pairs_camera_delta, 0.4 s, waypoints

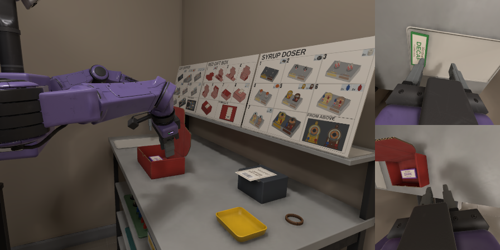R -66 78 735, 3 77 63, 47 55 -69, 28. L -193 19 1399, -1 98 18, -93 6 -37, 64. Base. Camera 1225, 2 -98 -18

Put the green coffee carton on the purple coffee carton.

R: position x=+9 y=+4 z=+5 rotation rx=-0.3 ry=-0.1 rz=+0.6 | L: position x=+8 y=+6 z=+5 rotation rx=-0.3 ry=-0.1 rz=+0.6 | base forward=+60 left=+0 turn_left=+0.1
